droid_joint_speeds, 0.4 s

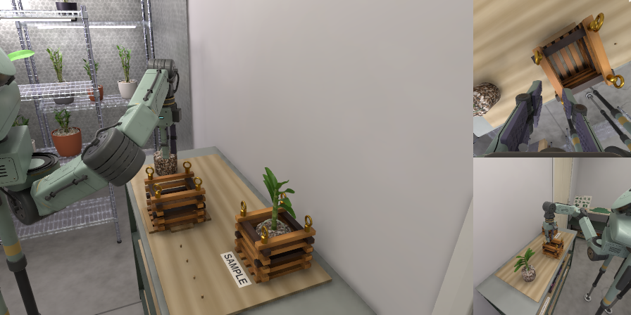R joints 56 119 -60 108 128 -105 95, 590 60 1035, 0 0 -100, -49 -87 0, 32. Torso joints 557. Base. Camera 396 -922 1454, 37 84 -41, 92 -39 2

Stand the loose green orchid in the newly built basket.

[0.00, 0.00, 0.00, 0.00, 0.00, 0.00, 0.00, 0.73, 0.000, -0.029, 0.062, 0.081]
